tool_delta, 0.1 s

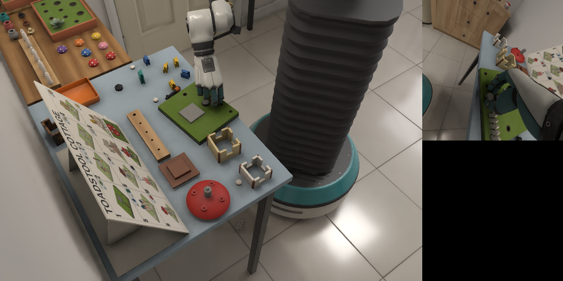R -6 851 801, 0 100 1, 23 1 -97, 22, tips 15 28 125, 24 66 125, 6 65 125, -10 40 66, -21 39 59. Base. Camera 1684, -2 80 60, 100 2 0

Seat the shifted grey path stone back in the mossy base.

R500499501500501500492t500505500i500496500m500495500r500500500l500500499 B500500500
